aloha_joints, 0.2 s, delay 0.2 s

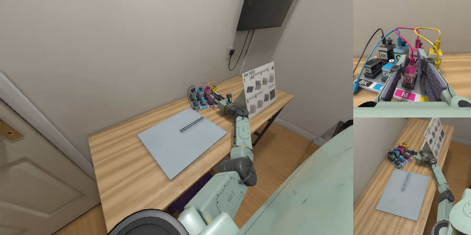R joints 87 68 -59 42 -40 46 -89, 721 -665 80, 99 -11 0, -11 -99 4, 22. Torso joints 590. Base. Head -32 41. Camera 228 -44 527, 64 -39 -66, -52 -85 0
[1.515, 1.183, -1.031, 0.735, -0.696, 0.795, -1.550, 0.19, 0.590, 0.000, 0.000, 0.000, -0.551, 0.719]

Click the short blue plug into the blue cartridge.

[1.736, 1.152, -1.118, 0.989, -0.715, 0.779, -1.445, 0.18, 0.589, 0.000, 0.000, 0.000, -0.551, 0.719]
